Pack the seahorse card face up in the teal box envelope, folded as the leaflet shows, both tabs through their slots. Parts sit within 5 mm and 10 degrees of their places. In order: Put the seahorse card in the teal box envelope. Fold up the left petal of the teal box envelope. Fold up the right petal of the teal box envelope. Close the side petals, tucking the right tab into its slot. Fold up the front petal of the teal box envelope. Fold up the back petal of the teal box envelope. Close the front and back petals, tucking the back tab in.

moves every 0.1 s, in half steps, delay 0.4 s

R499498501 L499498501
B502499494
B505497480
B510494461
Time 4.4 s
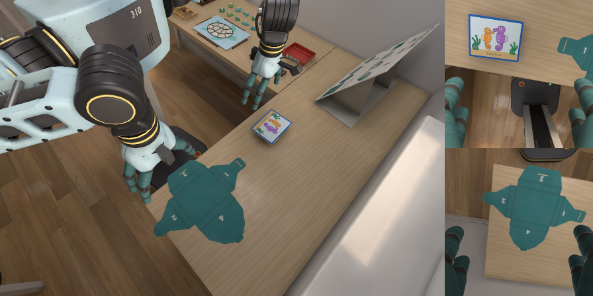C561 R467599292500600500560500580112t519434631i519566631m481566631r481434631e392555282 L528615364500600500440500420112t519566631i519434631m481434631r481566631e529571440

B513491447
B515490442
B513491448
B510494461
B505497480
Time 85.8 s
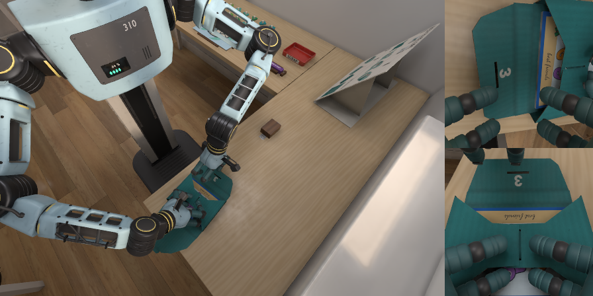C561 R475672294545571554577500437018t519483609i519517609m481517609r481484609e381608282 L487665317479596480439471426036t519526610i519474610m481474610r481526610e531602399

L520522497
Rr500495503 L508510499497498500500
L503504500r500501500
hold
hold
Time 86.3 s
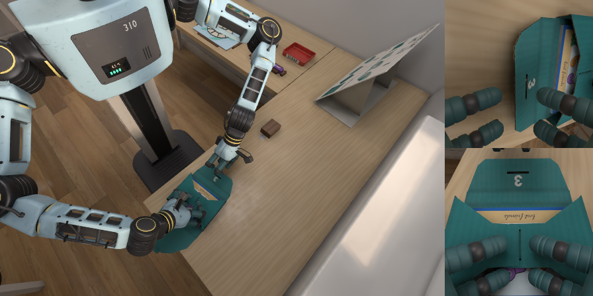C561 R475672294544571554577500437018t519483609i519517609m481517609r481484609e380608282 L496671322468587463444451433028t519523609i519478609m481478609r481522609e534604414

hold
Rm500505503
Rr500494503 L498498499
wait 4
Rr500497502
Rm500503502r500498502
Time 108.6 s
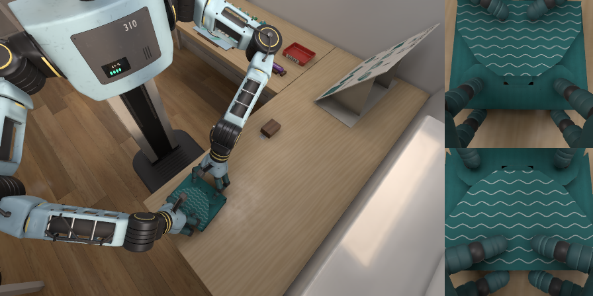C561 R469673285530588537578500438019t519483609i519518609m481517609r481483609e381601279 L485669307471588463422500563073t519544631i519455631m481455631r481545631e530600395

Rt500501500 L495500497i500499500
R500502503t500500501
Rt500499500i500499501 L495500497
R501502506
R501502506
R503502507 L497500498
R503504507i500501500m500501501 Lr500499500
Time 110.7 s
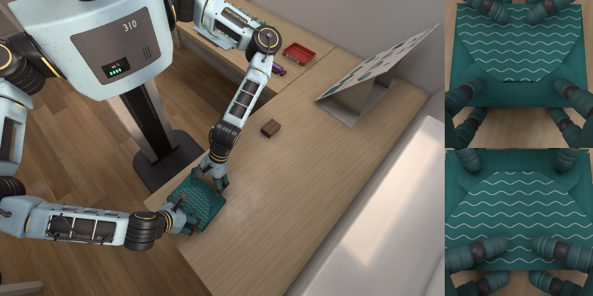C561 R469673286529588536578500437018t519483609i519517609m481517609r481483609e381601279 L485669307471589464422500563073t519544631i519455631m481455632r481544631e530600395

R468368465t500465520i500534521m500534520r500466520 L527384534t500513500i500484500r500517500
R473364469t500466515i500534515m500534515r500466515 L522380528t500508499r500509499
R477380476 L516394522
R483406483i500515501m500515501r500485501 L510416517e508462516
R488442489t500495499 L506450512t500501500e504476508
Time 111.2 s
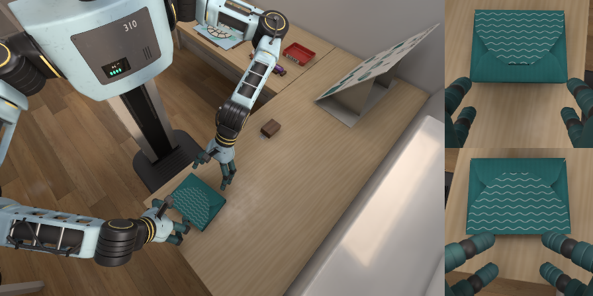C561 R463656278530588536578499437053t519465621i519534622m481534622r481466622e374595278 L490654314471588463422500563106t519561632i519439632m481439632r481561632e535594403

Le502484501
Rt500498500 L500492503
Rt500499500
hold
hold
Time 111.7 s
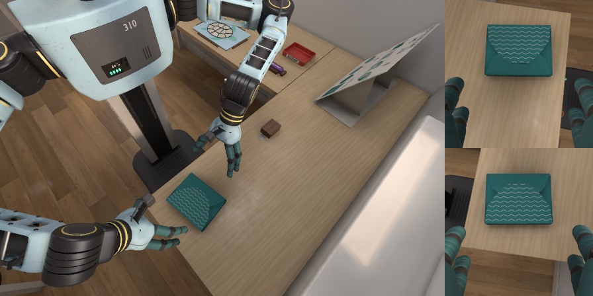C561 R459636274530588536578500437112t519435631i519565631m481565631r481435631e369586277 L493636317471588463422500563112t519566631i519434631m481434631r481566631e537585409

hold
hold
hold
hold
hold
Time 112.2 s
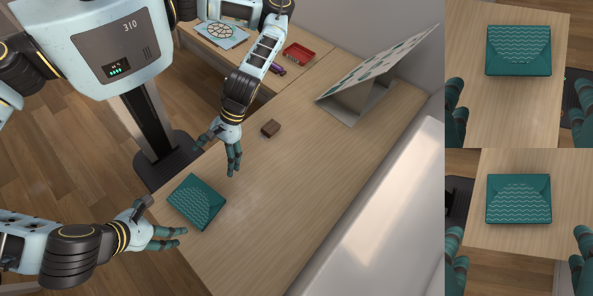C561 R459635273529588537578500438112t519434631i519566631m481566631r481434631e369586277 L493635317471588463422500563112t519566631i519434631m481434631r481566631e537584409

hold
hold
hold
hold
hold
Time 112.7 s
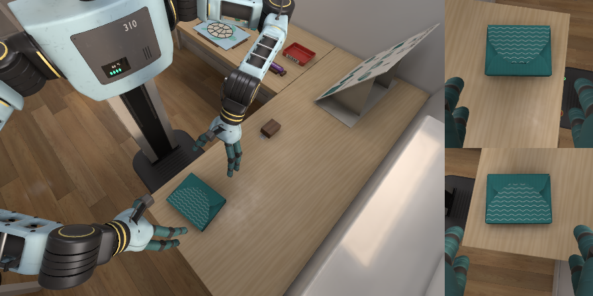C561 R459635273529588537578500438112t519434631i519566631m481566631r481434631e369586277 L493635317471588463422500563112t519566631i519434631m481434631r481566631e537584409

done
